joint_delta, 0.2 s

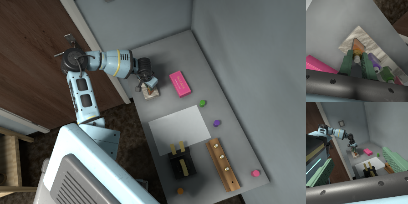R joints 74 31 -22 121 -64 65 -21, 379 -51 442, -15 99 -7, 99 15 -2, 110. L joints 79 124 -90 113 -83 58 -137, 166 632 93, -1 0 -100, -83 56 1, 20. Torso joints 440. Base. Camera 364 127 1171, -14 36 -92, 99 11 -11

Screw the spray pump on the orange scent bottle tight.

L500500500500500500502490 B500500500
